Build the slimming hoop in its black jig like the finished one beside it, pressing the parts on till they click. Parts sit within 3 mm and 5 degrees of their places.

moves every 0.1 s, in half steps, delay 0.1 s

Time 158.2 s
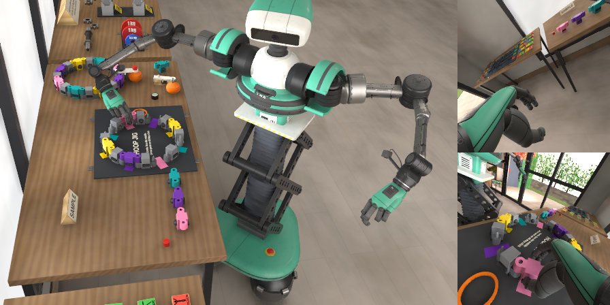C538 R415782664534594504550486415034t516521624i523570625m506571624r490543556l478541551e452706709 L638761514498600501583501555044t516483624i524424625m507423625r490460566l479461560e680694603

Rt500498500i500502500m500502500
Rt500495500i500505500m500505501r500499501l500499501
Rt499495500i500505500r500500503l501497503
Rt499497500i501504500r500499504l501498505
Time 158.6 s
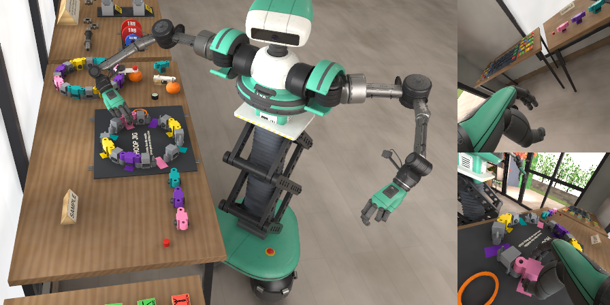C538 R415782664534594505550486415041t516518624i523574626m506575624r490543557l478541551e452706709 L638761514498600501583501555044t516483624i524424625m507423625r490460566l479461560e680694603

Rt499500500m500500501r500499503
R500496500m500500501r500497504
R500478500r500498504l500500502
R500454500t500501500r500498503
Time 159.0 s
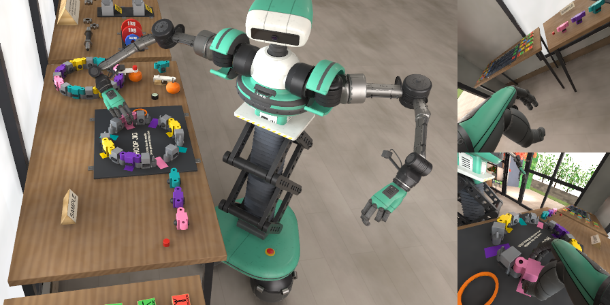C538 R415782664534594505550486415045t515516624i524576626m506576625r490540562l479539556e452706709 L638761514498600501583501555044t516483624i524424625m507423625r490460566l479461560e680694603

R500426500r500500502l500500502e519498527
R501410498r500500502e521500528
R500420500l500500502e516500519
R500442500e509498510
